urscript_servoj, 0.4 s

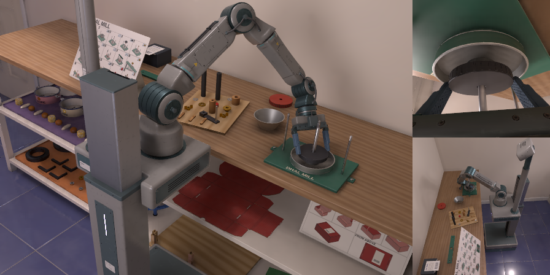R joints 9 51 -31 98 -23 45 -63, 428 -386 60, -42 -50 -76, 76 -65 0, 100. Torso joints 591. Base. Camera -875 -844 929, 69 49 -53, 60 -80 4
servoj([0.1547, 0.8980, -0.5423, 1.7073, -0.4016, 0.7784, -1.0962])
rq_move(23)
set_torso([0.591])
set_base([0.000, 0.000, 0.0000])

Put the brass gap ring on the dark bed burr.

rq_move(0)
set_base([0.000, 0.000, -0.0002])
